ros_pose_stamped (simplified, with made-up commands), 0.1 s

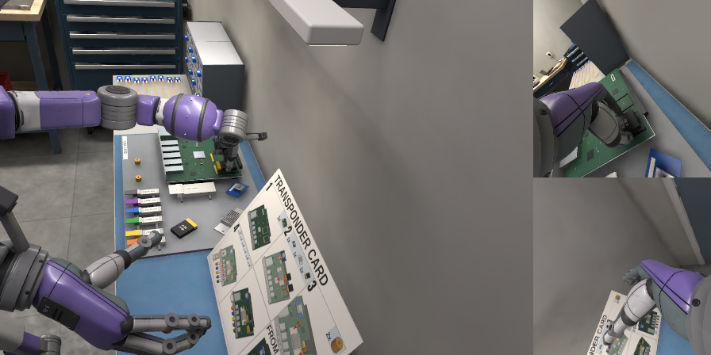R 421 -356 413, 86 43 -27, 35 -89 -30, 96, tips 15 -12 123, 21 106 124, 4 106 125, -13 107 122. L 641 337 50, 0 0 -100, 1 -100 0, 19, tips 15 -23 124, 15 -69 125, 6 -45 63, -10 -43 56. Base. Camera 397 -669 815, 28 74 -61, 96 -26 11
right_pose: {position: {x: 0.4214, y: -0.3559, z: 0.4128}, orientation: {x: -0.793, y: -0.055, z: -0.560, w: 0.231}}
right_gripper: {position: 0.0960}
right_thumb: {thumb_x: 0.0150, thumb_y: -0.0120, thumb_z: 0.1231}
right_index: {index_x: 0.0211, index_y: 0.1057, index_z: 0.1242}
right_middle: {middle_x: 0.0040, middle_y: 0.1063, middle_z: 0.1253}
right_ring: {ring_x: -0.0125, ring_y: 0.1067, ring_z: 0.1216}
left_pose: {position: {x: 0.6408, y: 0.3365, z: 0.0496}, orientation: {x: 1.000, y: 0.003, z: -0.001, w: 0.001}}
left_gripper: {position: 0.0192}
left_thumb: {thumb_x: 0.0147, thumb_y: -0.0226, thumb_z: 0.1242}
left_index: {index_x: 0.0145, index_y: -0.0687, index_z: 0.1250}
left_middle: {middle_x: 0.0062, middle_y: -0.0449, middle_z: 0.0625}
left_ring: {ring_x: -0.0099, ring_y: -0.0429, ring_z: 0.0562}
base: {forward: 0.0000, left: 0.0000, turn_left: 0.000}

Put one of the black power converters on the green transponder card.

right_pose: {position: {x: 0.4213, y: -0.3559, z: 0.4126}, orientation: {x: -0.794, y: -0.055, z: -0.560, w: 0.231}}
left_pose: {position: {x: 0.6403, y: 0.3353, z: 0.0486}, orientation: {x: 1.000, y: -0.001, z: 0.003, w: -0.001}}
left_gripper: {position: 0.0040}
left_thumb: {thumb_x: 0.0152, thumb_y: -0.0400, thumb_z: 0.1202}
left_index: {index_x: 0.0176, index_y: -0.0512, index_z: 0.1204}
base: {forward: 0.0000, left: -0.0001, turn_left: 0.000}
